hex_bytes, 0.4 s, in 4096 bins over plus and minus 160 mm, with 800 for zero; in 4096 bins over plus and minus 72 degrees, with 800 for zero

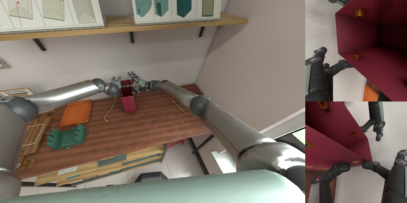R -169 551 646, -87 32 38, -10 -87 49, 25, tips 0 -22 128, 23 100 131, 0 21 130, -23 100 131. L -273 547 619, -14 62 78, 10 79 -61, 5, tips 0 14 128, 23 -78 145, 0 -9 130, -23 -78 145. Base. Camera 722, 0 76 65, 100 0 0

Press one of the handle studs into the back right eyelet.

77B807759800800800C538007F380D8008008008008008008008008007898007FD800800800FFF800800800800800800800800800800800800800800800
